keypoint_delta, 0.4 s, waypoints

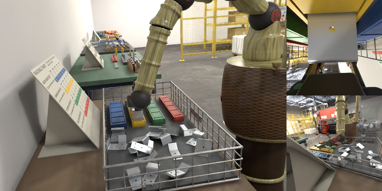R -71 414 1154, -15 38 91, -99 1 -16, 58. Base. Camera 500, -2 31 95, 100 6 0

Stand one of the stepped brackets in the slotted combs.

R502467497503504497502499501 B500500500
